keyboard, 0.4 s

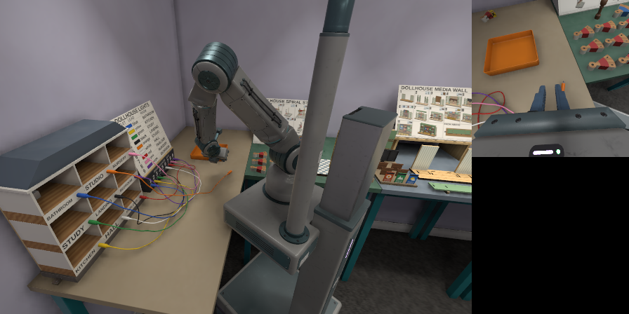R -65 528 926, 20 71 67, 95 1 -30, 19. Base. Camera 1426, 1 49 87, 100 -2 0

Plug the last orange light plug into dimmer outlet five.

> d23 f31 s2 e13
